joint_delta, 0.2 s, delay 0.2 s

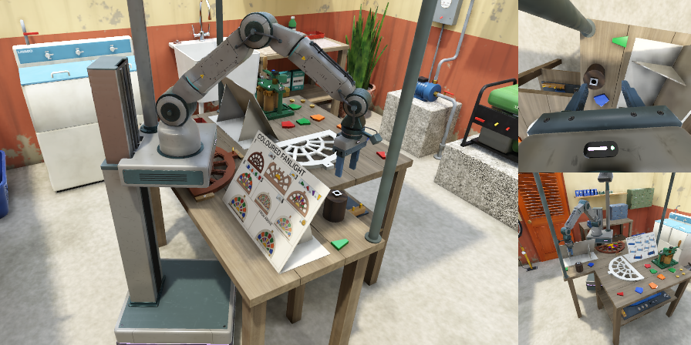R joints 11 41 -12 84 9 56 24, 615 -182 237, 0 0 -100, -75 -66 0, 62. Torso joints 615. Base. Camera 315 -1229 870, 2 85 -53, 100 -1 3

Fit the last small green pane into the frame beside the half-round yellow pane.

R553608498466533426503500 B500500500
